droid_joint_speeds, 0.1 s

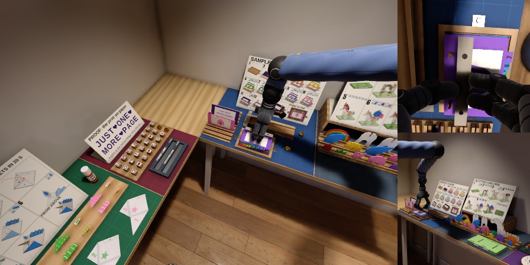R joints 94 35 -118 92 -64 2 -15, 806 -247 850, 0 0 -100, -94 33 0, 12, tips 0 -19 159, 15 16 160, -15 16 160. Torso joints 776. Base. Camera 136 1 1588, 65 6 -75, 9 -100 0

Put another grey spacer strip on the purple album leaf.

[-0.02, -0.05, 0.00, -0.15, 0.00, 0.05, -0.08, 1.00, 0.000, 0.000, 0.000, 0.000, 0.000, 0.000, 0.000, 0.000, 0.000, 0.000, 0.000, 0.000, 0.00]
